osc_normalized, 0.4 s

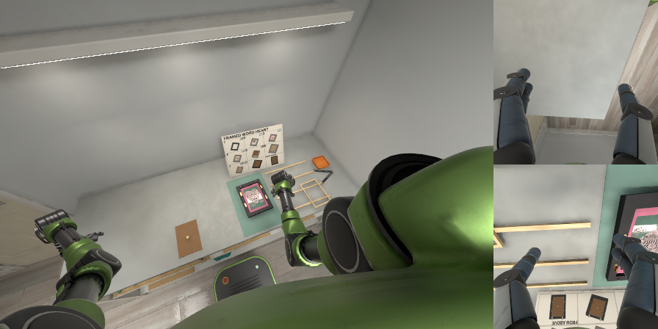R 458 -392 70, 9 2 -100, -5 100 2, 109, tips 0 -63 146, 12 63 146, -12 62 146. L 442 593 165, 0 0 -100, -100 0 0, 126, tips 0 75 145, 12 -74 147, -12 -74 147. Base. Head -20 55. Camera 102 -23 1018, 54 -20 -82, -34 -94 0

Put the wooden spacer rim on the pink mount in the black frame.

[-0.151, -0.560, 0.009, 0.003, 0.065, 0.004, -0.73, 0.000, 0.000, 0.000, 0.000, 0.000, 0.000, 0.000, 0.000, 0.000, 0.000, 0.000, 0.000, 0.000, 0.000, 0.000, -1.00, 0.000, 0.000, 0.000, 0.000, 0.000, 0.000, 0.000, 0.000, 0.000, 0.000, 0.000, 0.000, 0.000, 0.000]
